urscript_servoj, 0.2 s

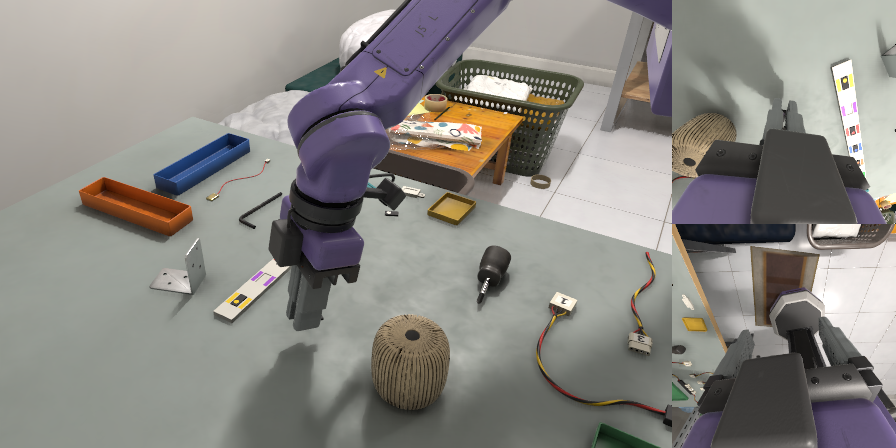R joints 140 3 63 88 116 91 -141, 419 61 223, 0 0 -100, 0 -100 0, 94. L joints 121 28 -49 64 56 -61 -4, 462 700 41, 15 12 -98, 75 -66 4, 9. Torso joints 639. Camera 250 1107 468, 33 -76 -56, -92 -39 -1
servoj([2.4421, 0.0464, 1.0946, 1.5364, 2.0200, 1.5890, -2.4655]) # right
rq_move(0) # right
servoj([2.1077, 0.4924, -0.8485, 1.1149, 0.9796, -1.0650, -0.0645]) # left
rq_move(231) # left
set_torso([0.639])

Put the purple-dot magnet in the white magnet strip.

servoj([2.4433, 0.0468, 1.0950, 1.5345, 2.0204, 1.5915, -2.4679]) # right
servoj([2.0725, 0.2681, -0.8615, 1.2650, 1.0808, -0.8195, 0.1786]) # left
rq_move(255) # left
set_torso([0.638])
